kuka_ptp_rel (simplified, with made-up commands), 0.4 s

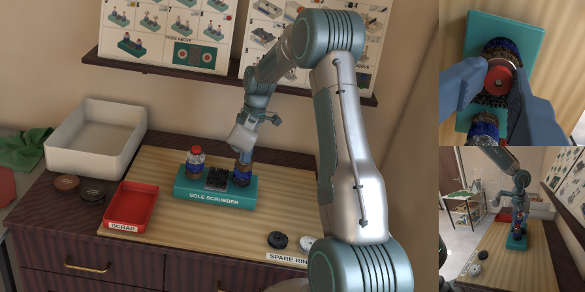R joints -12 40 91 2 51 -71, 611 130 172, -5 2 -100, -99 15 5, 27. Torso joints 329. Camera -409 270 855, 84 -5 -54, 1 -99 11

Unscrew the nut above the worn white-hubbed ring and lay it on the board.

PTP_REL {A1 0.07, A2 -0.08, A3 0.12, A4 -2.72, A5 -0.26, A6 -45.10}
GRIP(0.0)
